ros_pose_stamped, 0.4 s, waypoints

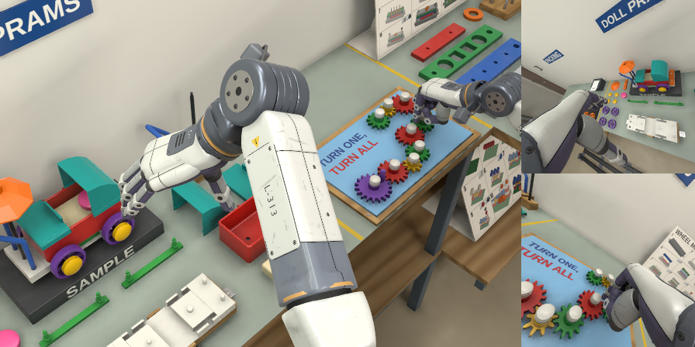R 223 -585 65, 26 -14 -95, 69 -66 29, 0, tips 21 44 80, 17 49 125, 6 44 74, -10 40 66, -22 38 60. L 626 -3 419, 0 0 -100, -100 0 0, 96, tips 15 12 123, 21 -106 124, 4 -106 125, -13 -107 122, -28 -104 102. Base. Camera 484 548 1074, 5 -68 -73, -100 -9 1
right_pose: {position: {x: 0.2228, y: -0.5847, z: 0.0645}, orientation: {x: 0.907, y: 0.392, z: 0.094, w: 0.118}}
right_gripper: {position: 0.0000}
right_thumb: {thumb_x: 0.0213, thumb_y: 0.0439, thumb_z: 0.0804}
right_index: {index_x: 0.0170, index_y: 0.0490, index_z: 0.1249}
right_middle: {middle_x: 0.0060, middle_y: 0.0438, middle_z: 0.0743}
right_ring: {ring_x: -0.0098, ring_y: 0.0401, ring_z: 0.0662}
right_little: {little_x: -0.0223, little_y: 0.0383, little_z: 0.0599}
left_pose: {position: {x: 0.6259, y: -0.0033, z: 0.4189}, orientation: {x: 0.707, y: -0.707, z: -0.001, w: 0.000}}
left_gripper: {position: 0.0960}
left_thumb: {thumb_x: 0.0151, thumb_y: 0.0120, thumb_z: 0.1231}
left_index: {index_x: 0.0211, index_y: -0.1057, index_z: 0.1242}
left_middle: {middle_x: 0.0040, middle_y: -0.1062, middle_z: 0.1253}
left_ring: {ring_x: -0.0125, ring_y: -0.1069, ring_z: 0.1215}
left_little: {little_x: -0.0281, little_y: -0.1044, little_z: 0.1022}
base: {forward: 0.0000, left: 0.0000, turn_left: 0.000}

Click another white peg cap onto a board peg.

right_pose: {position: {x: 0.1980, y: -0.6178, z: 0.0642}, orientation: {x: 0.907, y: 0.395, z: 0.092, w: 0.118}}
right_thumb: {thumb_x: 0.0215, thumb_y: 0.0438, thumb_z: 0.0811}
right_index: {index_x: 0.0170, index_y: 0.0479, index_z: 0.1249}
right_middle: {middle_x: 0.0060, middle_y: 0.0439, middle_z: 0.0744}
right_ring: {ring_x: -0.0099, ring_y: 0.0400, ring_z: 0.0666}
right_little: {little_x: -0.0223, little_y: 0.0383, little_z: 0.0598}
left_pose: {position: {x: 0.6248, y: -0.0020, z: 0.4197}, orientation: {x: 0.707, y: -0.707, z: 0.000, w: 0.000}}
